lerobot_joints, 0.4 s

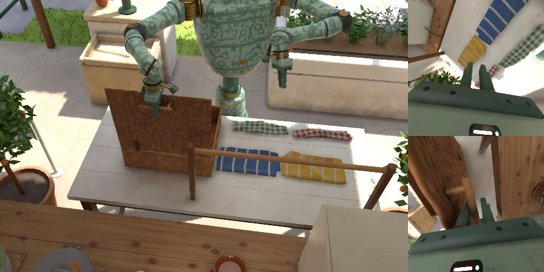R joints 90 62 -81 71 -134 120 82, 486 -486 464, 2 1 -100, 92 -40 1, 22. L joints 87 32 -96 126 91 -107 39, 400 96 398, 44 0 -90, -90 0 -44, 16. Torso joints 599. Base. Camera 1571 -600 1474, -66 18 -73, 27 96 0
{"right_j1.pos": 90.0, "right_j2.pos": 61.9, "right_j3.pos": -81.0, "right_j4.pos": 71.3, "right_j5.pos": -133.5, "right_j6.pos": 119.7, "right_j7.pos": 82.0, "right_grip.pos": 20, "left_j1.pos": 86.8, "left_j2.pos": 32.4, "left_j3.pos": -95.6, "left_j4.pos": 126.2, "left_j5.pos": 91.1, "left_j6.pos": -106.6, "left_j7.pos": 39.4, "left_grip.pos": 15, "t1.pos": 598.7, "forward.pos": 0.0, "left.pos": 0.0, "turn_left.pos": 0.0}

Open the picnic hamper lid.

{"right_j1.pos": 90.1, "right_j2.pos": 60.3, "right_j3.pos": -81.1, "right_j4.pos": 67.9, "right_j5.pos": -133.6, "right_j6.pos": 118.8, "right_j7.pos": 80.3, "right_grip.pos": 20, "left_j1.pos": 86.8, "left_j2.pos": 32.4, "left_j3.pos": -95.6, "left_j4.pos": 126.2, "left_j5.pos": 91.1, "left_j6.pos": -106.6, "left_j7.pos": 39.3, "left_grip.pos": 15, "t1.pos": 598.7, "forward.pos": 0.0, "left.pos": 0.0, "turn_left.pos": 0.0}
